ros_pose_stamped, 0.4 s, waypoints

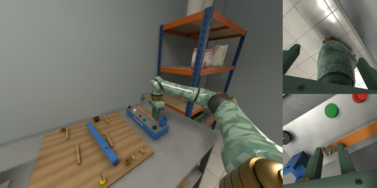R 514 -492 79, 1 1 -100, 90 -43 1, 28. L 331 350 63, -7 -1 -100, 49 -87 -3, 110. Base. Head -46 20. Camera 223 -67 420, 65 -67 -35, -72 -70 0
right_pose: {position: {x: 0.5141, y: -0.4916, z: 0.0790}, orientation: {x: 0.846, y: 0.533, z: 0.006, w: 0.000}}
right_gripper: {position: 0.0279}
left_pose: {position: {x: 0.3306, y: 0.3499, z: 0.0631}, orientation: {x: -0.966, y: -0.255, z: 0.036, w: 0.006}}
left_gripper: {position: 0.1100}
base: {forward: 0.0000, left: 0.0000, turn_left: 0.000}
head: {pan: -0.800, tilt: 0.355}

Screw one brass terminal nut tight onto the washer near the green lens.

right_pose: {position: {x: 0.5090, y: -0.4703, z: 0.1285}, orientation: {x: 0.846, y: 0.533, z: 0.002, w: 0.001}}
right_gripper: {position: 0.0309}
left_pose: {position: {x: 0.3300, y: 0.3501, z: 0.0630}, orientation: {x: -0.966, y: -0.255, z: 0.034, w: 0.005}}
base: {forward: -0.0003, left: 0.0001, turn_left: -0.001}
